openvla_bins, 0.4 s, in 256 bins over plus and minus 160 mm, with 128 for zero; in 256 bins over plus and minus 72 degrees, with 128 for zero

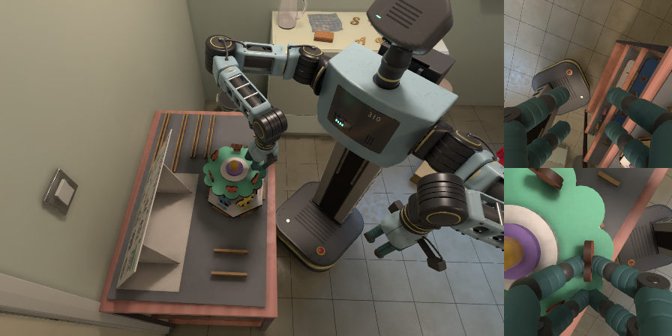R 25 -17 904, -9 42 90, 89 -37 26, 0, tips 19 -7 130, 19 8 130, -19 5 130, -19 -4 131. L 304 169 638, 0 54 84, -94 28 -18, 33, tips 19 25 131, 19 -25 131, -19 -25 131, -19 25 131. Base. Camera 936, 0 -54 -84

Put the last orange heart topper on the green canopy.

127 127 133 122 131 126 0 127 128 127 128 128 128 128 128 128 128 128 128 128 127 128 128 128 128 76 128 128 128 128 128 128 128 128 128 128 128 128 128 128 128
